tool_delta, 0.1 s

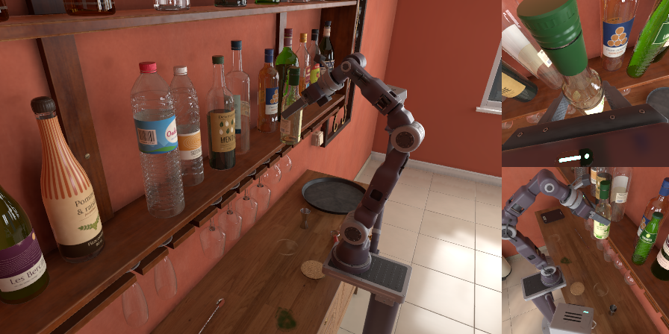R 134 350 1092, -61 68 41, 56 0 83, 68. Camera 964, 0 45 89, 100 0 0

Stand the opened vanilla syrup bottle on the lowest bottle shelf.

R525500528500501500490
